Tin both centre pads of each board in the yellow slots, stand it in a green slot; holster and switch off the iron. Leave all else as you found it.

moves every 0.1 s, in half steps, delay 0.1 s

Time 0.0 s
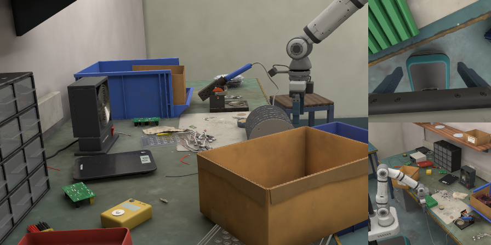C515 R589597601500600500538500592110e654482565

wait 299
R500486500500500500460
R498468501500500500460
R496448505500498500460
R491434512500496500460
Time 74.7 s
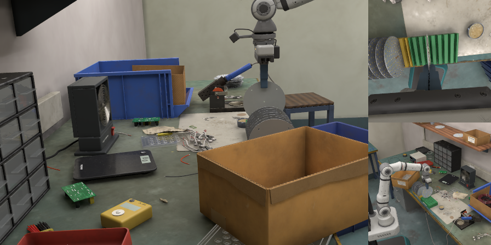C515 R558565586500600501509499600001e644484563

R508502585
R506512556
R503518530
R500514510
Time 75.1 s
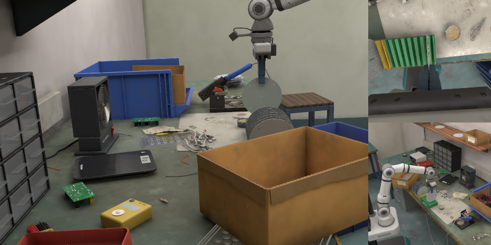C515 R559566602500600501509499600001e642485567

hold
hold
hold
hold
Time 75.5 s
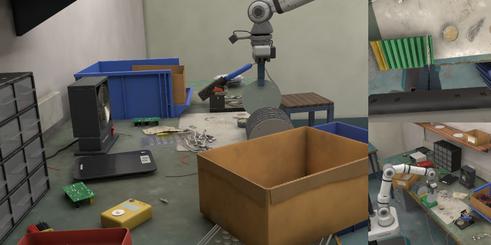C515 R559567602500600502509498600001e642485567

hold
hold
hold
hold
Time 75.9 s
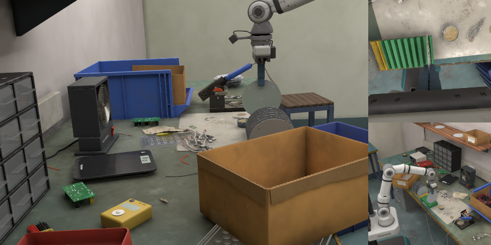C515 R559567602500600502509498600001e642485567

hold
hold
hold
R503508500
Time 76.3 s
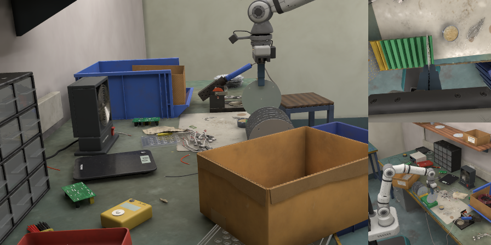C515 R559567602500600502509498600001e642485567

R503518500
R501526502
R501530502
R500530500
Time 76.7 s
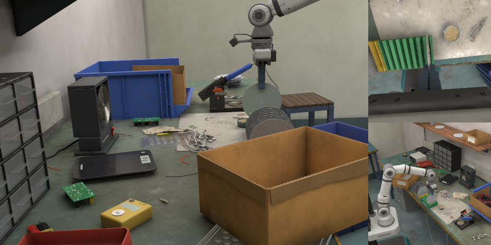C515 R559571602500600502509498600001e641485568

R502526499
R500520500
R501514502
hold
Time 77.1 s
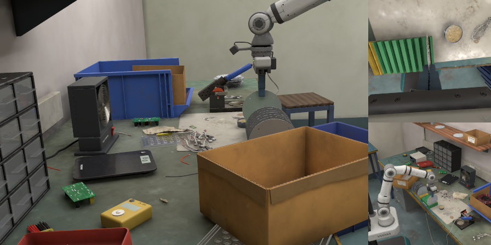C515 R559577602500600502509498600001e640486568

R500502500500500500513
hold
hold
hold
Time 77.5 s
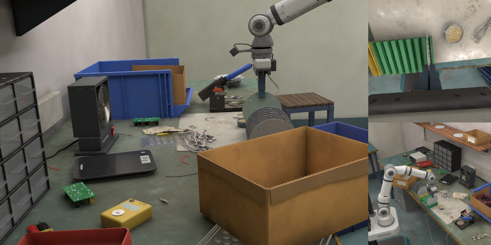C515 R559578603500600502509498600005e639486569

hold
hold
hold
hold
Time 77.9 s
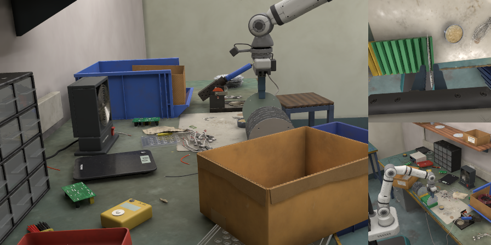C515 R559578603500600502509498600014e639486569

hold
R500484500
R500468500
R501448504
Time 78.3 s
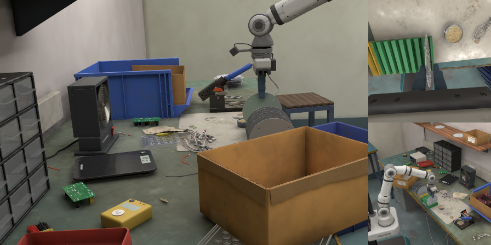C515 R559576603500600502509498600014e640486568

R500434513501498502528
R502438539505496504500
R503454566511494504500
R504476590512492506500
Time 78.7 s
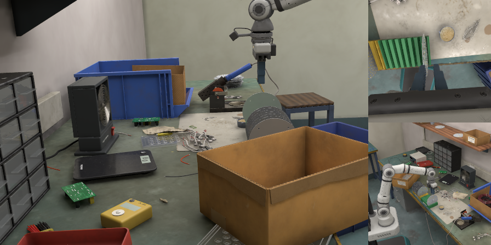C515 R560563608498600504507496600024e643485569

R503492602513490507500
R504498606516490508500
R502498607517490509500
R504498606517488509500
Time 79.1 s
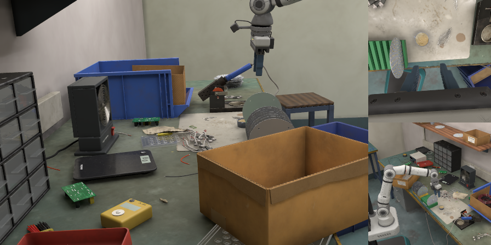C515 R560561627493599513502487599042e642486573

R505500608516488508500
R504500606516490508500
R502498607516490508500
R502498607516490508500
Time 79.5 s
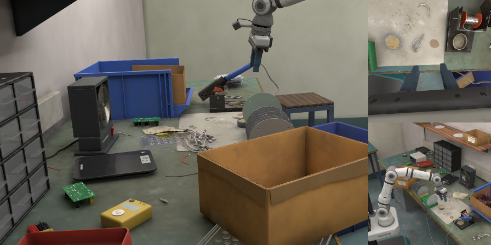C515 R561561650486596523495476597042e640488579

R504498606517490509500
R502496604517490509500
R502496604516490508500
R501498606516490508500
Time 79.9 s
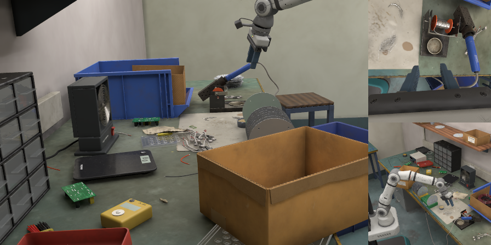C515 R562560676477591534488463592042e637492591

R504498603516490508500
R503498592515490509500
R503498579513492507500
R501498557509494505500
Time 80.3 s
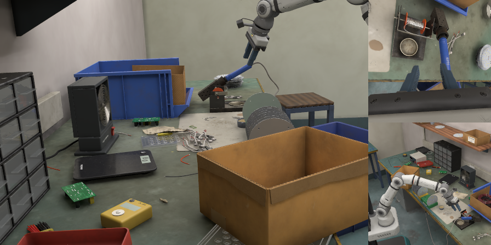C515 R562560694470587540484454587042e636496598

R501498537505498504500
R501498517
R501498504503500500500
hold
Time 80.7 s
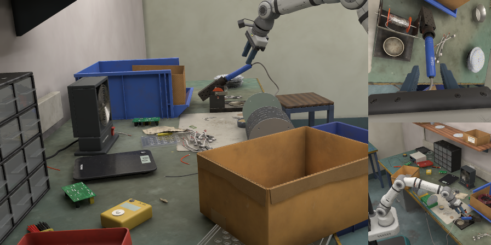C515 R562560704467584543483450585042e635499603

hold
hold
hold
hold
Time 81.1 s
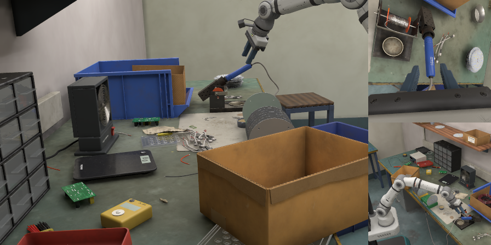C515 R562559703467583544483449584042e635499603

hold
hold
hold
hold
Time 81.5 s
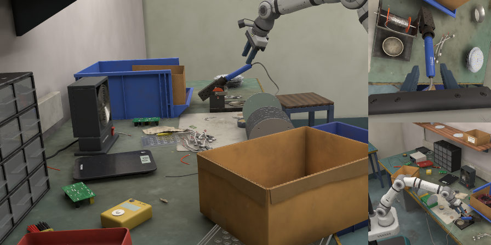C515 R562559703467583544483449584042e635499603

hold
hold
hold
hold
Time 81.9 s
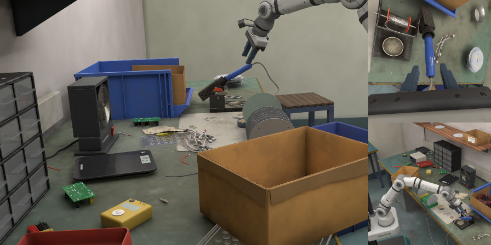C515 R562559703467583544483449584042e635499603

hold
hold
hold
hold
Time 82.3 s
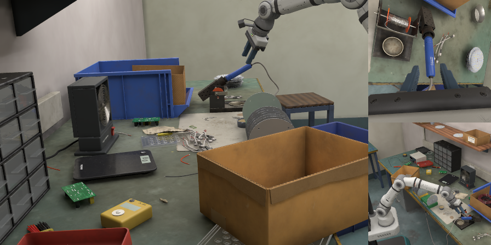C515 R562559703467583544483449584042e635499603

hold
hold
hold
hold
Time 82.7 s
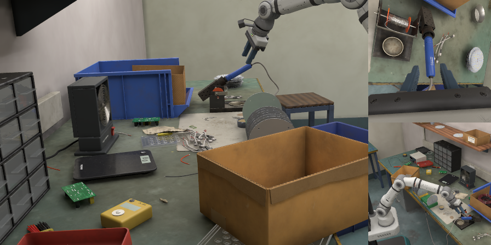C515 R562559703467583544483449584042e635499603

hold
hold
hold
hold
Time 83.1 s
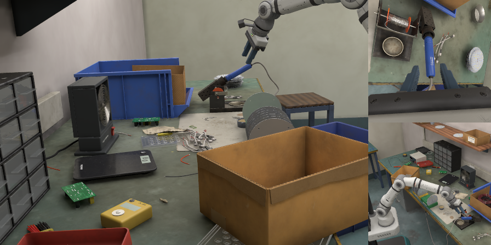C515 R562559703467583544483449584042e635499603

hold
hold
hold
hold
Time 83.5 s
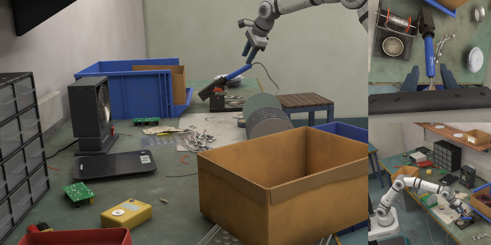C515 R562559703467583544483449584042e635499603

hold
hold
hold
hold
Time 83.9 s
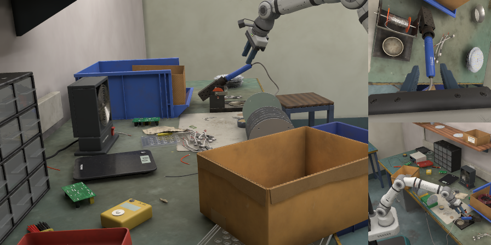C515 R562559703467583544483449584042e635499603

hold
hold
hold
hold
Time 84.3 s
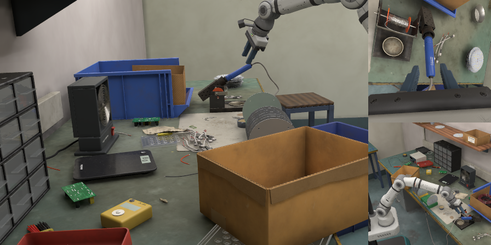C515 R562559703467583544483449584042e635499603

hold
hold
hold
hold
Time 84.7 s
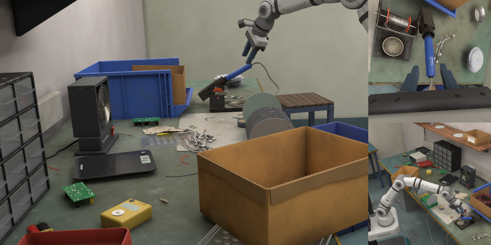C515 R562559703467583544483449584042e635499603

hold
hold
hold
hold
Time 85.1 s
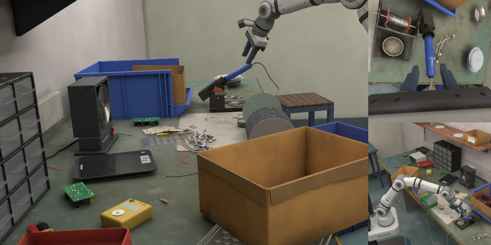C515 R562559703467583544483449584042e635499603

hold
hold
hold
hold
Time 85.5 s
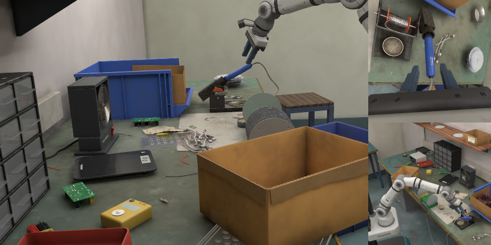C515 R562559703467583544483449584042e635499603

hold
hold
hold
hold
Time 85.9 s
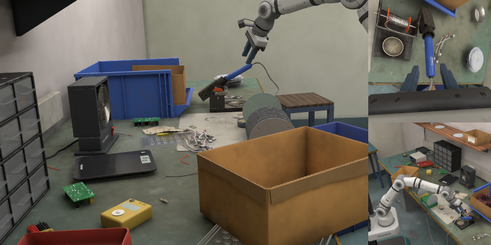C515 R562559703467583544483449584042e635499603

hold
hold
hold
hold
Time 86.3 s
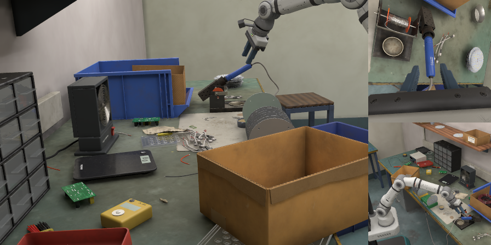C515 R562559703467583544483449584042e635499603

hold
hold
hold
hold
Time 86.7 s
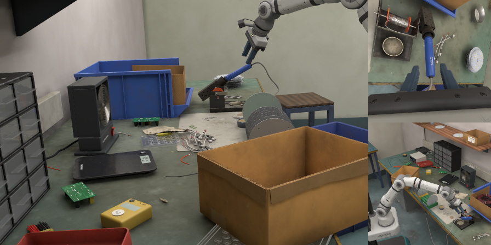C515 R562559703467583544483449584042e635499603

hold
hold
hold
hold
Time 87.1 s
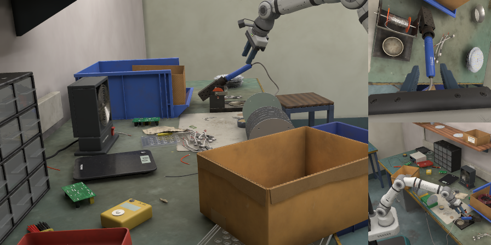C515 R562559703467583544483449584042e635499603

hold
hold
hold
R496510505
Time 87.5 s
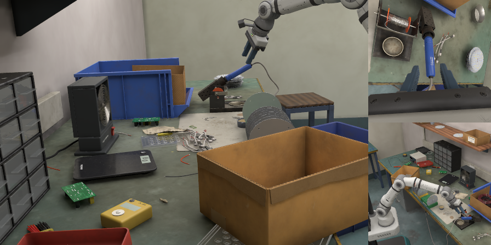C515 R562559703467583544483449584042e635499603

R490522510
R485536517
R482542522
R481544525
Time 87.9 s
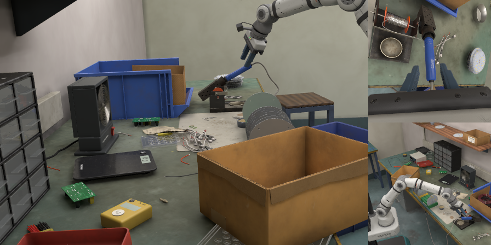C515 R561564705467584544483449584042e634501605

R483542523
R486534518
R490526513
R492520509
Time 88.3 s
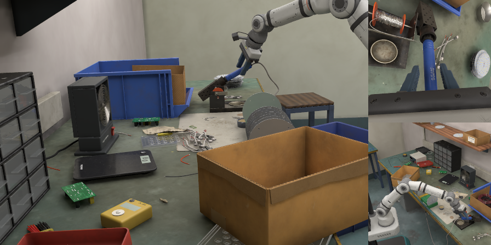C515 R557573710467584544483449584042e630506611

R493516508
R496508505
hold
hold
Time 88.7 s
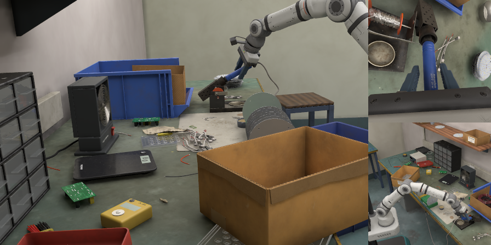C515 R555576712467583544483449584042e628509612

R500500500500500500460
R500500500500500500460
R502500499500500500460
R502500499500500500463
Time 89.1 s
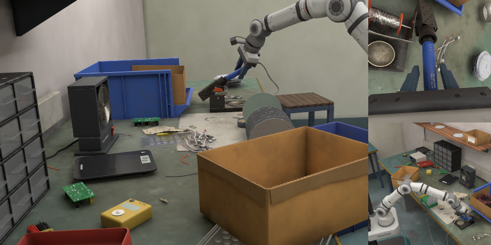C515 R555576712467583544483449584037e628509612

hold
R500500500
hold
hold
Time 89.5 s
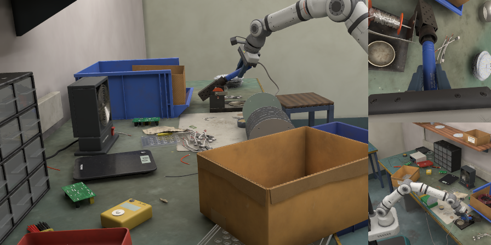C515 R555576712467583544483449584023e628508612

hold
hold
hold
hold
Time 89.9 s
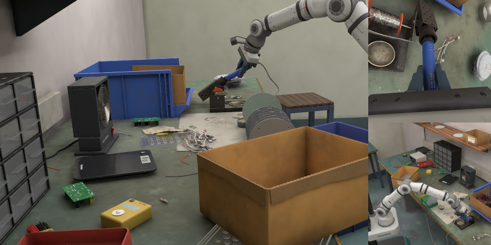C515 R555576712467583544483449584023e628508612

hold
R512494499
R523486497
R538478496
